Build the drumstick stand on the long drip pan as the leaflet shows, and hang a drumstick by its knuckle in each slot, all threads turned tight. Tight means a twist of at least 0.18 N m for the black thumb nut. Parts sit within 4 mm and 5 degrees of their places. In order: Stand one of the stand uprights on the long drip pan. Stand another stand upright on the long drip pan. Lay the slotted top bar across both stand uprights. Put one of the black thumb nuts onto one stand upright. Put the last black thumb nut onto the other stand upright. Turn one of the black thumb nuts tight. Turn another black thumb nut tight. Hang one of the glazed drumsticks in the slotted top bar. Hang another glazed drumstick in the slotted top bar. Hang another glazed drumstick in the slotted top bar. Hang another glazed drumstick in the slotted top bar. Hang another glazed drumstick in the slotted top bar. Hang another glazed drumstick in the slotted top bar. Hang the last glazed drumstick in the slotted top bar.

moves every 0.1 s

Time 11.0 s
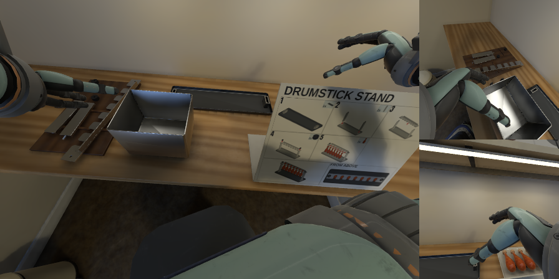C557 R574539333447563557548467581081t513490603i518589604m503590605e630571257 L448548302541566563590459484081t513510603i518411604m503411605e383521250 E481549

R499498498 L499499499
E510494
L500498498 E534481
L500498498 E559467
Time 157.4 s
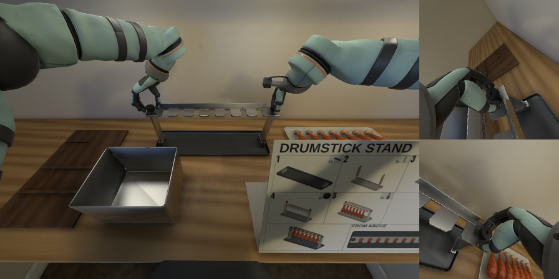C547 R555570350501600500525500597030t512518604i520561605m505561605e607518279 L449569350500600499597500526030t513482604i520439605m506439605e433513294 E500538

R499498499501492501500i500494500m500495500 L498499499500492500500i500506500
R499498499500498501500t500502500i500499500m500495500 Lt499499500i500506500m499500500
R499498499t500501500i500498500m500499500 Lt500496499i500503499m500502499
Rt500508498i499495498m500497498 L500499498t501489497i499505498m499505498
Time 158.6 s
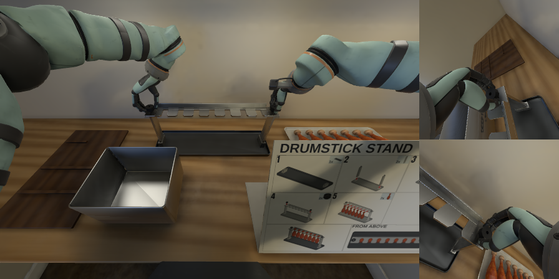C547 R555570350500600500512500599020t513523604i520556605m505554605e609519277 L448570350500600499593500538020t513477604i520445605m505444605e435513294 E500538

hold
hold
R499497499500520500500 L499498498500519500500e488499498
R499498499499539500500 L499498498500539500500
R497497498500546499500t502515496i499491498m500494498 L498498498500546500500t500488497m500506498
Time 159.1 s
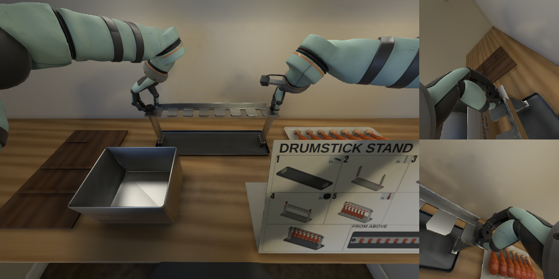C547 R555569350499600500540501592020t512523604i520556605m505554605e603517280 L448569350499600499600501510020t514477604i520445605m505444605e428511292 E500538

R497497498500547499500t503516495i499490497m500493497 L498498498500546499500t500486496i499507498m500507498
R498498499500547499500t503518494m500492497 L499498498500546499500t500484495i499508497m500508497
R499498499500547499500t504518494i498490497 L499498498500547499500t500483495i499509498
R500498498500547499500 L500498499500547499500t500482495m499509497e460509486
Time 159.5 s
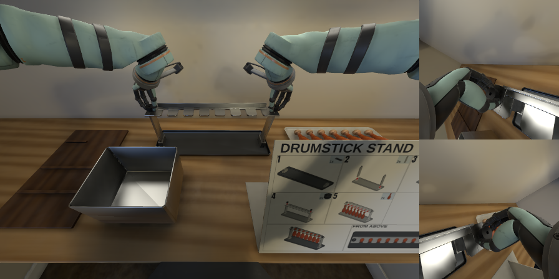C547 R555570350499600500586501552019t511523604i521555605m506554605e588513289 L448569350500600499586500450020t514477604i520445605m506445605e413509286 E500538

R500497498500548499500 L499498499500546500500
R499497499500548499500 L499499498500546500500
R499498499500544500500t503514496i498492498m499494498 L499499498500543499500t500487496i499507498m500506498
R500498498500529500500t501505499i500497499m500498499 L499498499500529499500t500496499i500502499m500502499
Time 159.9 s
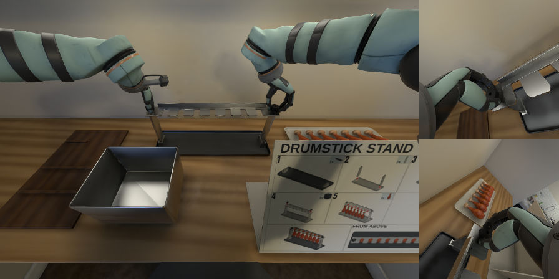C547 R555569350499600500597501475019t511523604i520556605m505554605e573514295 L449569349499600500526500403019t514477604i520445605m505445605e398514279 E500538

Rt500499500i500501500m500501500 Lt500501500i500499500m500499500
R502498498500485500500t500499500i500501500 L501499499499485499500t500501500i500498500m500499500
R502498498500464500500t500499500i500502500m500502500 L501499498500464500500t500501500i500498500m500498500
R502498499501455500500t500498500i500502500m500503500e531497489 L501498498500455500500t500502500i500497500m500497500
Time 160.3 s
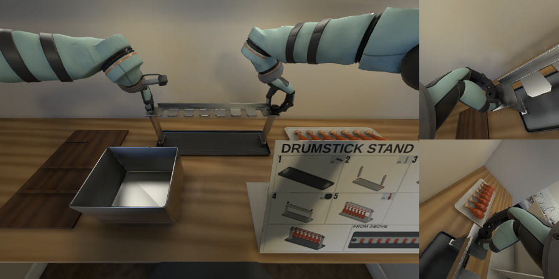C547 R555569350500600500600500491023t512521604i521558606m505556605e576513294 L448570349500600499540499408024t514479604i521443605m505443605e401513280 E500538

R501498499501453500500t500496500i500504500m500505500 L501498499500453500500t500504500i500497500m500496500
R500499499500453500500 L501499499500452501500t500503500i500497500m500497500
R500499499500454500500t500498500 L500499499500452501500i500497500
R500499499500454501500t501500500 L500498499500452501500
